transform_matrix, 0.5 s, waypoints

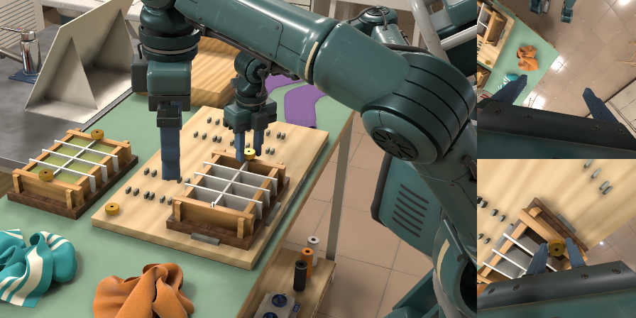R 325 -437 102, 0 0 -100, -85 -53 0, 36. L 469 117 447, 0 0 -100, 0 100 0, 110. Base. Camera 438 844 867, -6 -85 -52, -100 5 3
right matrix: 0.529 -0.848 0.002 0.325 -0.848 -0.529 0.002 -0.437 -0.001 -0.002 -1.000 0.102; gripper: 0.036
left matrix: -1.000 0.000 0.000 0.469 0.000 1.000 0.000 0.117 0.000 0.000 -1.000 0.447; gripper: 0.110
base: 0.000 0.000 0.000

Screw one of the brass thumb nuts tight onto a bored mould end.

right matrix: 0.996 0.091 0.007 0.324 0.091 -0.996 0.002 -0.437 0.007 -0.001 -1.000 0.103
base: 0.000 0.000 -0.001
